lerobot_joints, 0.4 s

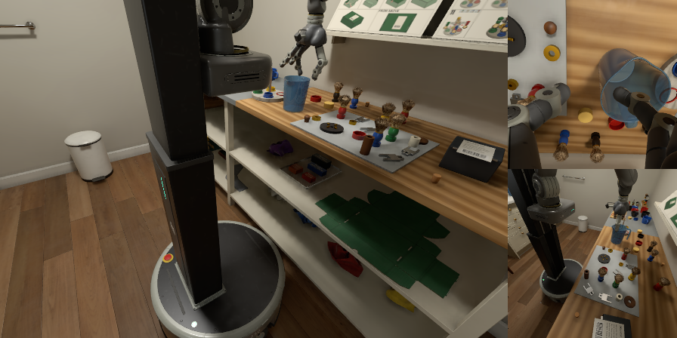R joints 17 26 37 120 -34 43 -71, 514 138 1037, 5 5 -100, -9 99 5, 56, tips 0 -41 176, 30 122 159, 0 38 178, -30 124 157. Torso joints 863. Base. Camera -251 -608 1226, 47 69 -55, 84 -55 3
{"j1.pos": 16.5, "j2.pos": 26.1, "j3.pos": 37.4, "j4.pos": 119.6, "j5.pos": -34.1, "j6.pos": 43.5, "j7.pos": -71.2, "grip.pos": 37, "thumb_x.pos": 0.0, "thumb_y.pos": -41.1, "thumb_z.pos": 175.7, "index_x.pos": 30.3, "index_y.pos": 122.4, "index_z.pos": 159.1, "middle_x.pos": 0.0, "middle_y.pos": 38.0, "middle_z.pos": 178.4, "ring_x.pos": -30.3, "ring_y.pos": 124.4, "ring_z.pos": 156.9, "t1.pos": 863.4, "forward.pos": 0.0, "left.pos": 0.0, "turn_left.pos": 0.0}

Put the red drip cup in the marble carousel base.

{"j1.pos": 25.4, "j2.pos": 26.1, "j3.pos": 30.9, "j4.pos": 121.7, "j5.pos": -30.9, "j6.pos": 40.7, "j7.pos": -68.9, "grip.pos": 37, "thumb_x.pos": 0.0, "thumb_y.pos": -41.0, "thumb_z.pos": 176.5, "index_x.pos": 30.3, "index_y.pos": 125.0, "index_z.pos": 157.1, "middle_x.pos": 0.0, "middle_y.pos": 37.5, "middle_z.pos": 178.3, "ring_x.pos": -30.3, "ring_y.pos": 124.5, "ring_z.pos": 156.8, "t1.pos": 863.4, "forward.pos": 0.0, "left.pos": 0.0, "turn_left.pos": 0.0}
